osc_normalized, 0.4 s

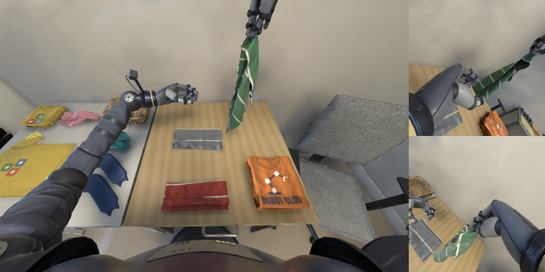R 595 -130 1278, 13 15 -98, 93 33 18, 0, tips 14 39 125, 21 50 125, 5 49 126, -13 47 121, -28 49 109. L 575 46 1072, -31 -94 -13, -95 31 0, 36, tips 15 -22 125, 21 -73 125, 4 -73 125, -13 -73 122, -27 -75 109. Base. Head 0 52. Camera 126 0 1407, 61 0 -79, 0 -100 0

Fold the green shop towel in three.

[0.027, 0.034, -0.004, 0.007, 0.004, -0.309, 1.00, 0.000, 0.000, 0.000, 0.000, 0.000, 0.000, 0.000, 0.000, 0.000, 0.000, 0.000, 0.000, 0.000, 0.000, 0.000, -0.014, -0.032, 0.012, -0.013, 0.001, 0.049, 0.25, 0.000, 0.000, 0.000, 0.000, 0.000, 0.000, 0.000, 0.000, 0.000, 0.000, 0.000, 0.000, 0.000, 0.000, 0.000, 0.000, 0.000, 0.000, 0.000, 0.000]
